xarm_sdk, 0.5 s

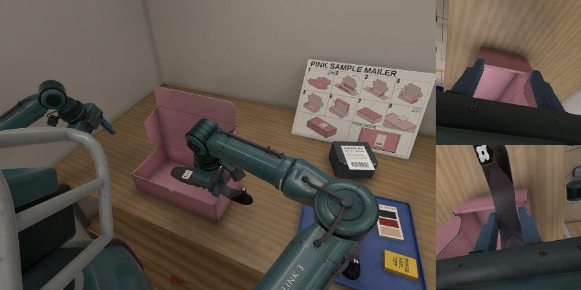R 432 -50 143, 19 -1 -98, -98 2 -19, 30. L 425 348 185, 31 -18 -93, 94 20 27, 70. Base. Camera 22 -297 695, 66 38 -64, 45 -89 -6
right.set_servo_cartesian([431.6, -50.2, 143.4, -169.0, -0.5, -91.0])
right.set_gripper_position(236)
left.set_servo_cartesian([424.9, 347.8, 185.3, 163.9, 13.3, 98.5])
left.set_gripper_position(540)
base.move(0.0, 0.0, 0.0)

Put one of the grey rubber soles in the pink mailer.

right.set_servo_cartesian([458.6, 64.6, 130.4, -171.7, -0.3, -91.1])
right.set_gripper_position(165)
left.set_servo_cartesian([424.7, 347.9, 185.2, 163.9, 13.4, 98.4])
